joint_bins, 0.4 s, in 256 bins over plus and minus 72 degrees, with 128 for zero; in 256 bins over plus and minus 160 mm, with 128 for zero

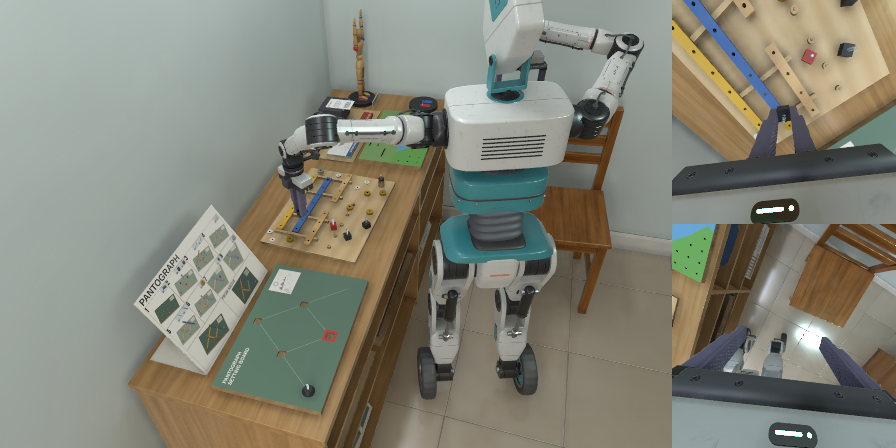R joints 109 38 -89 105 -72 98 -111, 416 -144 331, 0 0 -100, 0 -100 0, 128. L joints 52 123 -93 103 -75 52 -75, 140 633 114, 1 0 -100, -76 -65 0, 21. Torso joints 396. Base. Camera -1348 415 1344, 75 5 -66, 0 -100 -8

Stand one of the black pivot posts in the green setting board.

128 128 128 128 128 128 128 255 129 131 119 126 131 122 126 30 128 128 128 128
